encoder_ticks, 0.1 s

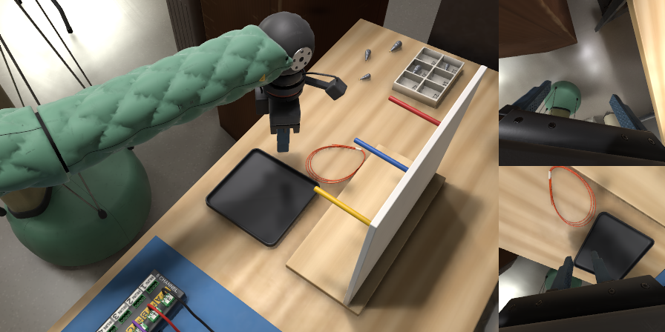R joints 25 66 -35 100 67 -87 32, 681 -566 88, 0 0 -100, -16 -99 0, 34. L joints 82 17 -98 101 80 -82 85, 682 -127 184, 0 0 -100, 0 -100 0, 110. Torso joints 854. Camera 557 -1073 713, 7 59 -81, 98 -18 -5
2331,2795,1655,3190,2808,1063,2414,34,2982,2243,938,3197,2961,1119,3016,110,854

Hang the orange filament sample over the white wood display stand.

2366,2720,1655,3113,2757,1040,2397,34,2982,2243,938,3198,2961,1119,3017,110,854
